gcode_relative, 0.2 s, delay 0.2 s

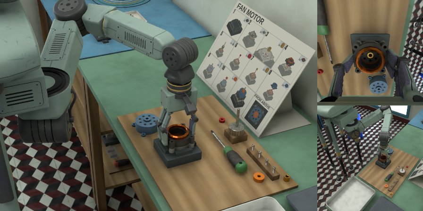R 570 -1 81, 0 0 -100, -100 0 0, 75. Base. Camera 122 -944 864, 32 77 -55, 92 -38 0

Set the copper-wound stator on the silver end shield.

G91 G1 X0.0 Y0.0 Z0.0 A0.0 B0.0 C0.0 S86.9
